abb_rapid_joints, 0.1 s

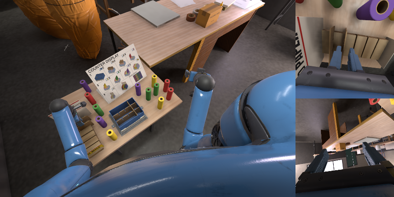R joints 31 -3 133 0 -78 0, 475 -458 1190, 68 -42 -60, 52 85 0, 94. L joints 10 12 93 0 -105 96, 501 286 985, -1 -1 -100, -97 -26 1, 22. Torso joints 845. Base. Camera 94 -23 1755, 48 -17 -86, -34 -94 0
T_ROB_R: MoveAbsJ [31.4,-2.8,133.5,-0.2,-77.5,0.0], vmax, fine, tool0;
T_ROB_R: g_MoveTo 94.0;
T_ROB_L: MoveAbsJ [9.7,12.1,92.9,0.3,-105.4,95.6], vmax, fine, tool0;
T_ROB_L: g_MoveTo 21.6;
Set_torso [845.0];
Set_base [0.0,0.0,0.0];

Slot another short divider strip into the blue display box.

T_ROB_L: MoveAbsJ [10.3,11.6,91.4,0.1,-102.8,96.7], vmax, fine, tool0;
Set_base [-0.1,0.1,0.0];
